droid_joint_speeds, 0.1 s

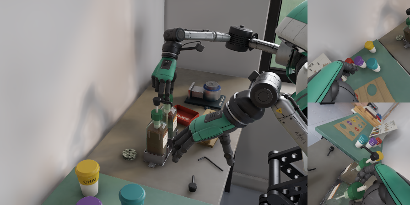R joints 106 23 -79 76 110 -72 -34, 561 32 201, 0 -1 -100, 7 100 -1, 43, tips 15 18 125, 24 76 125, 6 76 125, -10 40 66, -21 39 59. L joints -47 74 105 114 95 -97 9, 362 473 317, 0 0 -100, -100 0 0, 96, tips 15 12 123, 21 -106 124, 4 -106 125, -13 -107 122, -28 -104 102. Torso joints 170. Base. Camera 294 1093 818, 25 -83 -51, -96 -29 0

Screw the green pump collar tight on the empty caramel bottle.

[-0.06, -0.45, 0.19, -0.81, 0.24, -0.74, -1.28, 0.55, 0.000, 0.000, 0.000, 0.000, 0.000, 0.000, 0.000, 0.000, 0.000, 0.000, 0.000, 0.000, 0.000, 0.000, 0.000, 0.00, 0.01, 0.01, 0.01, 0.00, -0.01, 0.01, 0.00, 0.000, 0.000, 0.000, 0.000, 0.000, 0.000, 0.000, 0.000, 0.000, 0.000, 0.000, 0.000, 0.000, 0.000, 0.000, -0.001, 0.000, 0.000, 0.00]
